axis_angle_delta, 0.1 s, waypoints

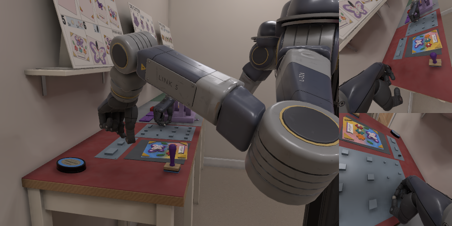R 504 -356 827, 0 0 -100, 64 77 0, 1, tips 17 33 107, 19 55 108, 7 44 72, -10 40 65, -21 39 59. L 467 233 948, 0 0 -100, -65 76 0, 12, tips 18 -28 107, 17 -67 108, 6 -43 74, -10 -40 66, -22 -39 59. Base. Camera 255 761 1144, 19 -96 -22, -98 -20 1

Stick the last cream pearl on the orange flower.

right position: -0.1 0.5 1.5; rotation: -0.78 0.62 0.12 0.6; gripper: 0.1; thumb: 0.1 0.4 -0.2; index: 0.1 -0.6 -0.3; middle: 0.0 0.0 -0.3; ring: 0.0 0.0 -0.3; little: 0.1 0.0 -0.2
left position: 0.0 0.0 0.0; rotation: 0.24 0.70 0.67 0.1; gripper: 1.2; thumb: 0.0 0.0 0.0; index: 0.0 0.0 0.1; middle: 0.0 0.0 0.0; ring: 0.0 0.0 0.0; little: 0.0 0.0 0.0
base: 0.0 0.0 0.0
